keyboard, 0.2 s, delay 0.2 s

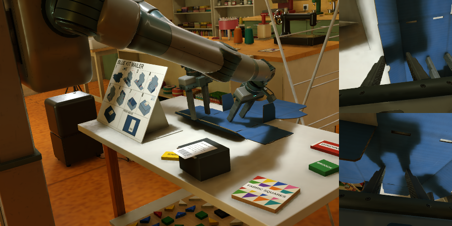R 228 496 1499, -33 80 51, -84 0 -55, 56. L 81 458 1456, 7 100 5, 84 -9 54, 58. Base. Camera 516, -3 29 96, 100 10 0

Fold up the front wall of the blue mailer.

L> d15 r7 w10 i1 l1 x2
